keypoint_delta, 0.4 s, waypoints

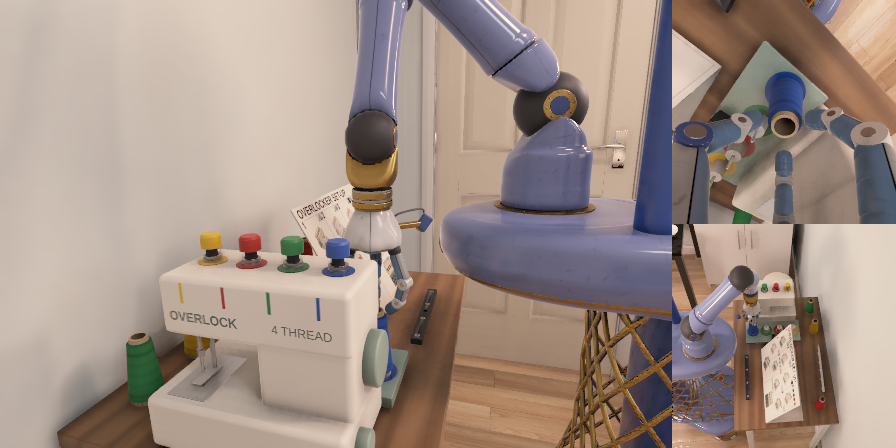R 49 266 604, 0 100 3, -17 3 -99, 45, tips 0 -31 147, 27 15 147, -26 15 147. Base. Camera 414, -1 23 97, 100 4 0

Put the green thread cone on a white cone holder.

R463399510501501502499499493t500499500i501501500m499501500
